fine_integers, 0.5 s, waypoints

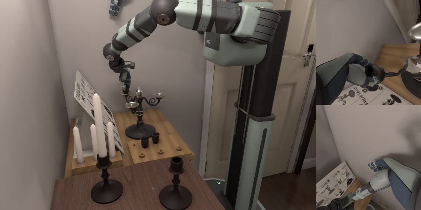R 517 -207 539, 32 34 -89, 20 -94 -28, 81, tips 13 -10 103, 18 89 104, 3 90 105, -11 90 102. L 487 -119 201, 0 0 -100, 37 93 0, 29, tips 14 -18 105, 20 -59 105, 5 -60 105, -8 -34 50. Base. Camera 515 883 515, -16 -91 -38, -98 18 -1
51727,-20739,53857,-27667,-2093,-5016,8060,1252,-1037,10329,1776,8901,10426,330,8964,10527,-1055,8992,10217,48741,-11918,20128,-5872,-30834,22,2873,1414,-1776,10454,1997,-5862,10504,531,-5955,10518,-814,-3386,5004,0,0,0

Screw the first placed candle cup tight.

51677,-20550,53903,-27697,-2102,-5008,8060,1251,-1032,10330,1776,8897,10428,329,8961,10529,-1056,8988,10219,48668,-11763,20180,11183,-29260,-104,3443,1361,-1584,10445,2006,-6228,10510,531,-6380,10519,-818,-3368,5016,-43,23,1
